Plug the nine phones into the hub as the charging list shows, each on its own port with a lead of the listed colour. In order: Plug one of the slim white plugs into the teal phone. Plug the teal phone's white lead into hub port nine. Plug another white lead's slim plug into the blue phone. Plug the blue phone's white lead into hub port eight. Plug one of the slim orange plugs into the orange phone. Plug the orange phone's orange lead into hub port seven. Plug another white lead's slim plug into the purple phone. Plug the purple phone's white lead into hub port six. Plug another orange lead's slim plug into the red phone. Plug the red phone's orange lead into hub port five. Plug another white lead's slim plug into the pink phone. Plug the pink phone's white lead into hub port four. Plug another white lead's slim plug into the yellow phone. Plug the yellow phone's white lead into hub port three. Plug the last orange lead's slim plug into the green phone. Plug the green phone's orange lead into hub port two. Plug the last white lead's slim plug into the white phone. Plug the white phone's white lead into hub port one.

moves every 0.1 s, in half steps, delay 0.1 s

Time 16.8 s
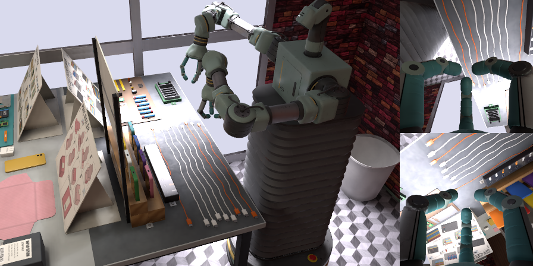C536 R503706641479594474441466427029t500477646i519511646m481511646e535662723 L523721592500600499422500438018t500517633i514492632m486492632e541681529

L507512565501428502500
L506508553502440499500
L505504538502456499500e492508536
L504502526502470499500e496498520
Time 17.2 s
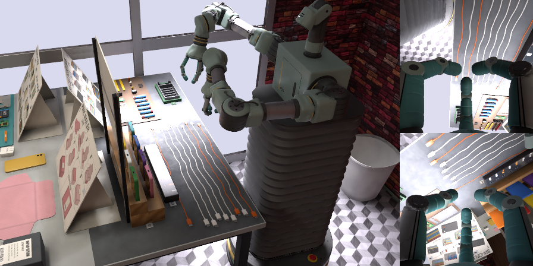C536 R503706641479594473441466427029t500477646i519511646m481511646e535663723 L524723603500600500451500413018t500517633i514492632m486492632e539682537

Le497492511
hold
hold
hold
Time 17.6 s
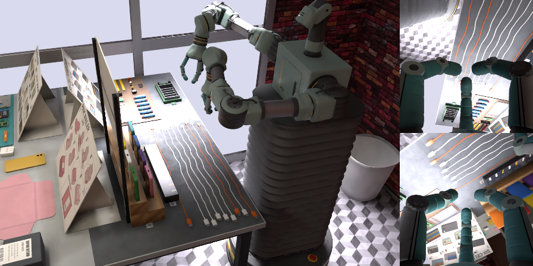C536 R503706641479594474441466427029t500477646i519511646m481511646e534663723 L524723605500600500460500408018t500517633i514492632m486492632e539681539

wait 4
L503498497
hold
hold
L503498497 B503503504
B510512517
